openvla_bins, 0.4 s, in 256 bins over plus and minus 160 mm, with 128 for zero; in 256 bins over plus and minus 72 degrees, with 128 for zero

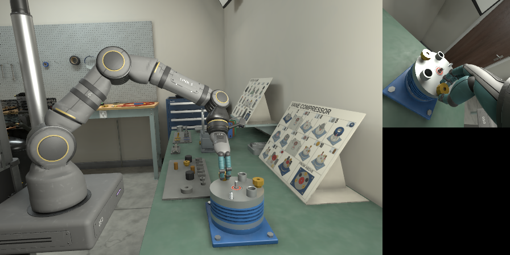R 91 128 618, 5 98 20, -9 20 -98, 18, tips 7 24 104, 22 54 104, 6 56 105. Base. Camera 368, -4 -98 -20

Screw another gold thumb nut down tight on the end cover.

128 128 128 128 128 128 18 118 101 140 131 139 132 129 141 134 128 128 128
